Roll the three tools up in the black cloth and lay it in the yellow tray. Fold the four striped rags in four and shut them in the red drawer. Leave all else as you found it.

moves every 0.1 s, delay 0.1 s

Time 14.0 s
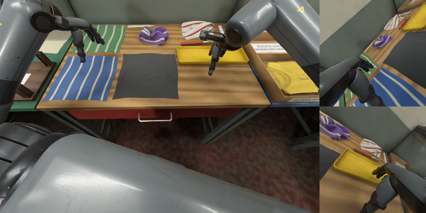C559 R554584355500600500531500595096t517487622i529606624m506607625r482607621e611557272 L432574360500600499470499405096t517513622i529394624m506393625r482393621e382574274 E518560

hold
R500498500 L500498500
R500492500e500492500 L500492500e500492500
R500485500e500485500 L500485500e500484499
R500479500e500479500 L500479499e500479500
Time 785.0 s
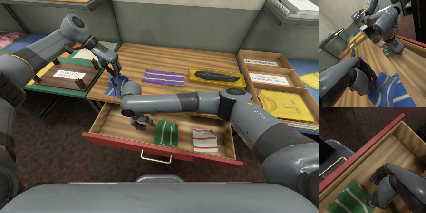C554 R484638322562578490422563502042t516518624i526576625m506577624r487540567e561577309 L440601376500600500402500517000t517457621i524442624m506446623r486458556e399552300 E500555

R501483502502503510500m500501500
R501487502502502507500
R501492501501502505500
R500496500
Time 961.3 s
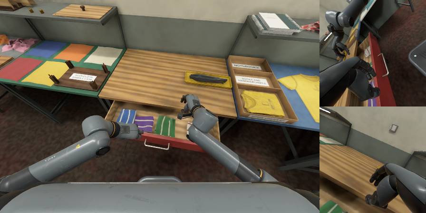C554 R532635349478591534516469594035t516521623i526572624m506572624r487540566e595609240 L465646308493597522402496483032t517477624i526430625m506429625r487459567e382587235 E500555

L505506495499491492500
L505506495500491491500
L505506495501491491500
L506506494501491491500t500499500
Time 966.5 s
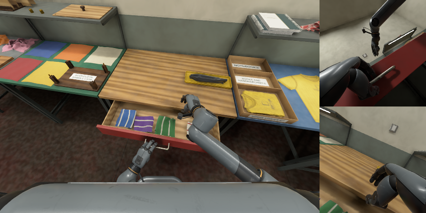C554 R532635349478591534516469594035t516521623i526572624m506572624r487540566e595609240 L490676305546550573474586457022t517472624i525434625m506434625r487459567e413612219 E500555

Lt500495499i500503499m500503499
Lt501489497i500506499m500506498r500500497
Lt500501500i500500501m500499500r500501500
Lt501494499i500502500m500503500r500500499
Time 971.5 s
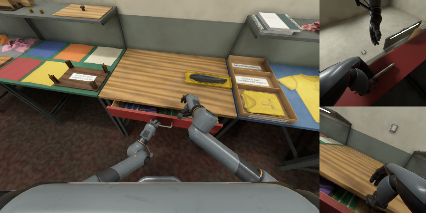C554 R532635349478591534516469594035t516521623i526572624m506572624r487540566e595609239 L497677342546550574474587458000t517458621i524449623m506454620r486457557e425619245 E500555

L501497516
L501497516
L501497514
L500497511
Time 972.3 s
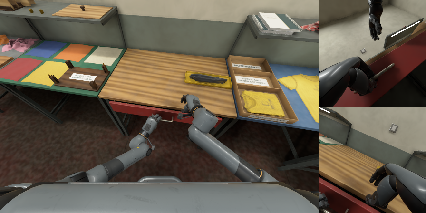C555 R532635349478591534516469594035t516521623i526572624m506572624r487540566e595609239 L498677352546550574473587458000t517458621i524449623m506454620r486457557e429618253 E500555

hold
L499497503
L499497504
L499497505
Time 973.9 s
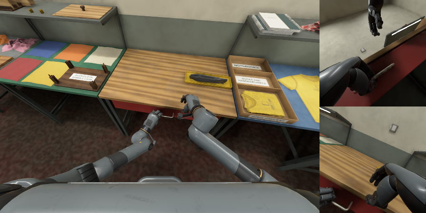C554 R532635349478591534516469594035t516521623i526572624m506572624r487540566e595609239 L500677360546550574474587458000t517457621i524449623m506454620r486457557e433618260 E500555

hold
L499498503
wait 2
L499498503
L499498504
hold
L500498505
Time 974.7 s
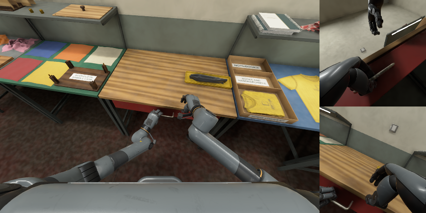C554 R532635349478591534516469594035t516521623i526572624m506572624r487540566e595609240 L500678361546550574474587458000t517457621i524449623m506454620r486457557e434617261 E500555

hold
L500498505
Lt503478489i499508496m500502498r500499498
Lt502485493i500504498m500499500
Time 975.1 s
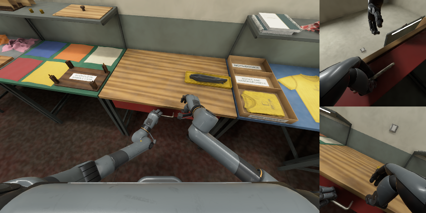C554 R532635349478591534516469594035t516521623i526572624m506572624r487540566e595609240 L500678361546550574474587458000t517457621i524449623m506454620r486457557e434617262 E500555

Lt501493497i500500499m500496502r500499498
Lt499501500i500496501m500493504r500499498
L499498503t499502501i500496502m500493504r500500501
L499499503r500501503
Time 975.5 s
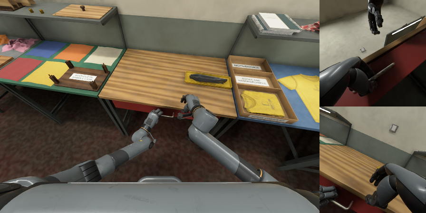C554 R532635349478591534516469594035t516521623i526572624m506572624r487540566e595609240 L500677362546549574474587458000t517460622i524447623m506450622r486457554e434617262 E500555

L499500503t501486495i500505498m500501499r500502505
L499501504t503472487i499513494m500506496
L499501505t505467483i499515493m500509494r500500501
Lm500508496r500499499
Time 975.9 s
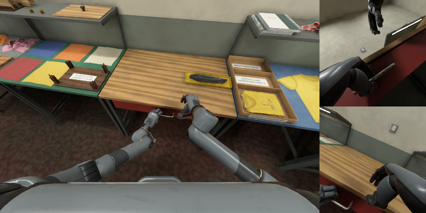C554 R532635349478591534516469594035t516521623i526572624m506572624r487540566e595609240 L500677362546549574474587458000t517459621i524449622m506451621r487458559e435617262 E500555

L499499505t505471485r500499499
Lr500500499
Lt505470485i499511495
hold
hold
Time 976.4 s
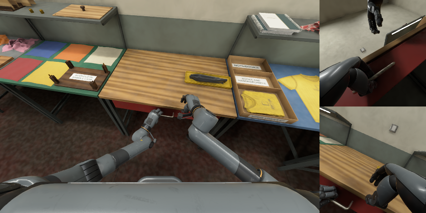C554 R532635349478591534516469594035t516521623i526572624m506572624r487540566e595609240 L501678362546549574473587458000t517458621i524449622m506454620r486457557e435617263 E500555

Lt504473487i499510495m500505497
L499498503t502486495i500503499m500498501r500500502
Lt501501501i500494502m500490504r500501505
L499498502t500507502i501492502m500488504r500502506
L499499502t500509502i501491502m500484505r500502506
L499501502t500507501m500483505r500501505
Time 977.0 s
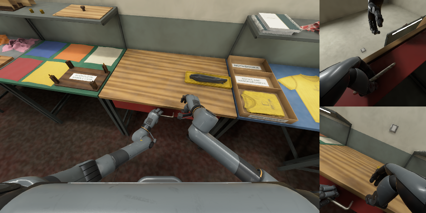C554 R532635349478591534516469594035t516521623i526572624m506572624r487540566e595609240 L501677362546549574474587458001t517465624i524443624m506451620r487459561e435617263 E500555

L499502502t500504500m500481506r500500505
Lt500500499i500499500m500481506r500500506
Lm500481505r500501506
Lm500481505
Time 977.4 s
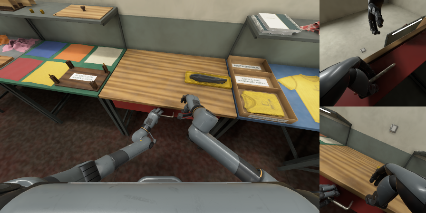C554 R532635349478591534516469594035t516521623i526572624m506572624r487540566e596609240 L500677362546549574474587458011t517469624i525439625m506444622r487459567e434617262 E500555

Li500499500m500480505
L500502504m500480506
L499502503t500502501i500498500m500478506
L499501502m500478506
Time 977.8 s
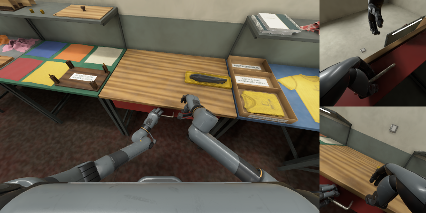C554 R532635349478591534516469594035t516521623i526572624m506572624r487540566e595609240 L500677362546549574474587458012t517468623i525438625m506441623r487460570e434617262 E500555

L498500501t500503500i500497500m500476505r500501500
L498500500m500476505
L497499499m500478504r500500497
L497498499t500503500i500497500m500479503r500499496
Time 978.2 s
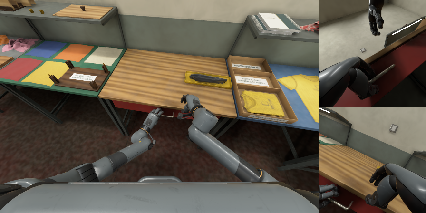C554 R532635349478591534516469594035t516521623i526572624m506572624r487540566e595609240 L500677360546550574474587458021t517471623i525435625m506432625r487460570e433618260 E500555

R501500499 L496499498t500503500i500497500m500481502
R501499499 L495499497t500503500i500497500r500500499
R501499499t501499500i500501500m500501500 L495499496t500503500i500498500m500489501
R502499498 L494499495m500495501
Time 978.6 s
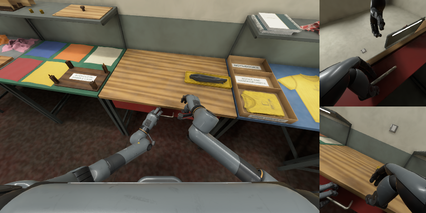C554 R532635348478591534516469594035t516521623i526572624m506572624r487540566e596608239 L498675358546549574474587458032t517474623i525432625m506419626r487460567e430618257 E500555

R502499497t500498500i500502500m500502500 L494498493t500502500i500498500m500498500
R502499497 L494496491m500502500
R503499497t500497500i500503500m500502500 L494496490t500499500i500499500m500500498
R504499496m500502500 L493495490t500493499i500503499m500506497r500500499
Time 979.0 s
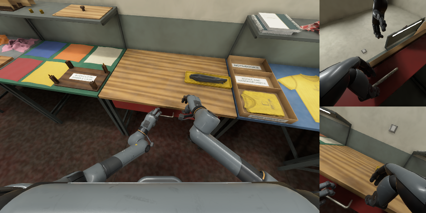C554 R533635347478591534516469594039t517519623i526575624m506575624r487540566e596608238 L496673354546550574473587458036t517476623i526430625m506418626r487460567e426618252 E500555

R504499496t500497500i500502500m500503500 L493494490t500502500i500499500m500505498r500500499
R504498496t500497500i500502500 L493494489m500505499r500500501
R504498495t500497500i500502500m500503500 L493494489t500507500i500495500m500505500r500500501
R505498494t500497500i500503500m500503500 L491493489t500504500e487497489
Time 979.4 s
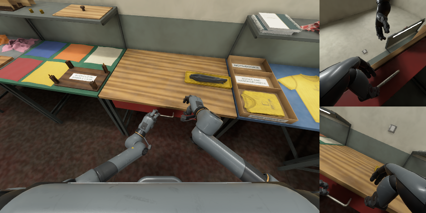C554 R535634346478591534516469594045t517516623i526577624m506578624r487540566e598607236 L493670350546550573473587458034t517477623i526429625m506423624r487460567e422618247 E500555

R507497494500500499500 L490493488t500505500i500496500m500500501e486496488
R507497495500501498500t500496500i500504500m500503500 L490494489i500497500e489497487
R507498495500501498500t500497500i500502500 L490494490499499500500t500503500i500497500m500498500e491497487
R507497494500501498500t500496500i500504500m500504500 L491494491t500504500i500496500m500497499
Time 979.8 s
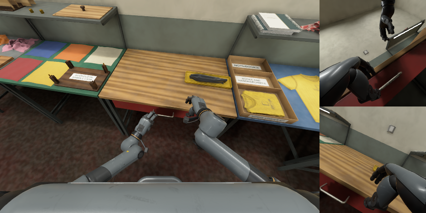C554 R538633343480592534516469594052t517513623i527581624m506581624r487540566e599605233 L489667346546550573473586457041t517482623i526425625m506424625r487460567e417616242 E500555

R508497494t500498500i500502500m500502500 L491494491t500502500i500498500
R508497495501501498500t500496500i500504500m500504500 L492495492500499501500t500505500i500495500m500495500
R507497495501501497500t500498500i500502500m500502500 L492495493t500503500i500498500m500498500
R507497496t500496500i500504500m500504500 L491496492t500506500i501494500m500495500
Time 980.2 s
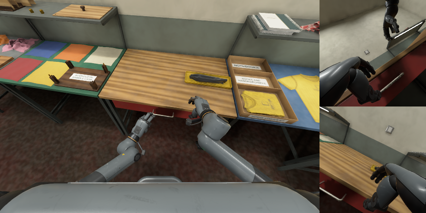C554 R541632341483592535516467593059t517509623i527585624m506585624r487540566e601604230 L485665342544552574473586456050t517486623i527420625m506420624r487460567e414615236 E500555

R507498496500500498500t500498500i500502500m500501500 L491496492499499500500t500502500i500498500m500498500
R507499495500501498500t500495500i500504500m500504500 L492496493t500506500i501494500m500494500
R507498495500501498500t500498500i500502500m500502500 L491496493t500502500i500498500m500498500
R507498495500501498500t500495500i500505500m500505500 L491495493499499500500t500507500i501494500m500494500
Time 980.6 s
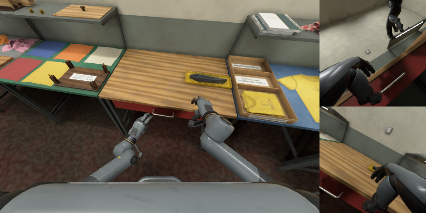C554 R545631339486592536516467593067t516505623i527588624m506588624r487540566e602602228 L481663338543552573473585455060t517491623i527415625m506415624r487460567e411613232 E500555

R507498495500501498500t500498500i500502500m500502500 L490495493t500502500i500499500m500498500
R507498495501501498500t500495500i500505500m500505500 L489496492499499501500t500506500i501494500m500494500
R507499495501500498500t500498500i500502500m500502500e506493495 L489496492t500502500i500498500m500498500
R508499494500500498500t500495500i500505500m500505500 L489496492500499500500t500507500i501493500m500493500
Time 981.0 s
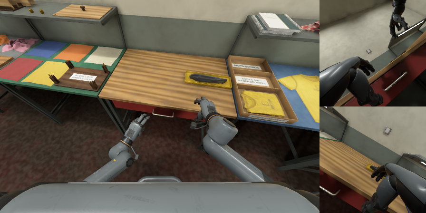C554 R548630336489593536516466592076t516501623i528593625m506593624r487540566e604600225 L477661335542554573473584453070t516496623i528410625m506410624r487460567e408611227 E500555

R508498495500501498500t501498500i500502500m500502500 L489496493500498500500t500502500i500498500m500498500
R508499495500501498500t501495500i500505500m500505500 L489495493499498501500t500506500i501494500m500494500
R508499495500501498500t500498500i500502500m500502500 L488496492t500502500i500498500m500498500
R508499495501500498500t500495500i500505500m500505500 L488496493499498500500t501507500i501494500m500493500
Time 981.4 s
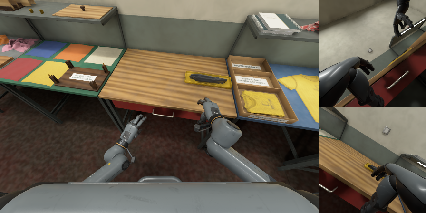C554 R552629334492593537516465592085t517496623i528598625m506597625r487540566e606597222 L472659332540555574474584452081t516502623i528404625m506405624r487460567e406609222 E500555

R508499495501500498500t500498500i500502500m500502500 L488497493499498500500t501502500i500498500m500498500
R508499495500501498500t500495499i500503500m500506500 L488497493499498501500t500506499i500497500m500493500
R508499495500501498500t500498500m500503500 L487496494499498501500t500502500i500498500m500497500
R508500495t500495499i500504499m500505500 L488497494499498500500t500506499i501494499m500494500
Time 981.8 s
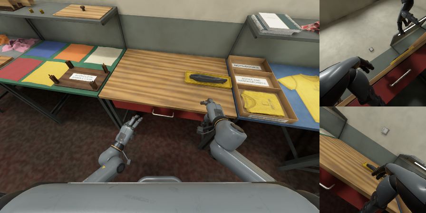C554 R555629332495593537516464592094t517491623i529602625m506602625r487540566e607595219 L466658329537556574474583450091t517507623i528400625m506399624r487460567e403606217 E500555

R507500495501501499500t500499500i500501500m500501500 L489497494500498500500t500501500i500498500m500499500
R505500496t500497499i500503499m500503500 L491498495500498500500t500504499i500496499m500496500
R504500498500500499500 L494499497499498500500
R502500499500500499500m500502500 L497499499
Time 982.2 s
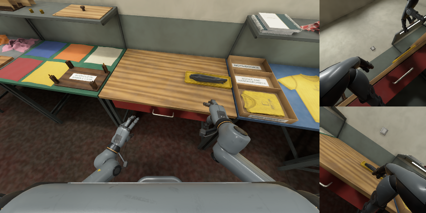C554 R558629330497592538516463591096t517488622i529604624m506606625r487540566e607593216 L462657327535557574476582448096t517512622i529395624m506395625r487460567e402603214 E500555

hold
R500500500 L500500500
hold
hold
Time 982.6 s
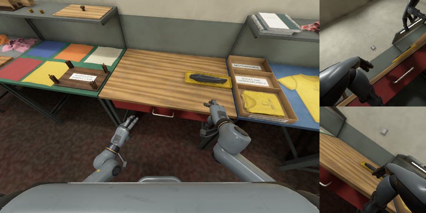C554 R558629330498592538516463591096t516487622i529603624m506607625r487540566e607593215 L461657326534558574476582448096t516513622i529394623m506393625r487460567e402603212 E500555

hold
hold
hold
hold
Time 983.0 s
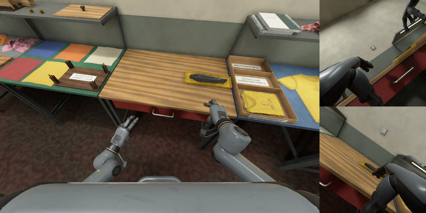C554 R558629330498592538516463591096t516487622i529603624m506607625r487540566e607593215 L461657326534558574476582448096t516513622i529394623m506393625r487460567e402603212 E500555

hold
hold
hold
hold
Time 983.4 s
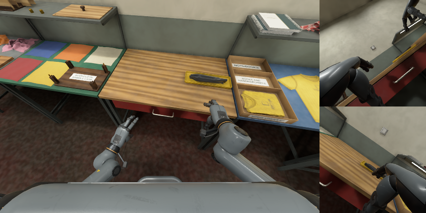C554 R558629330498592538516463591096t516487622i529603624m506607625r487540566e607593215 L461657326534558574476582448096t516513622i529394623m506393625r487460567e402603212 E500555

done
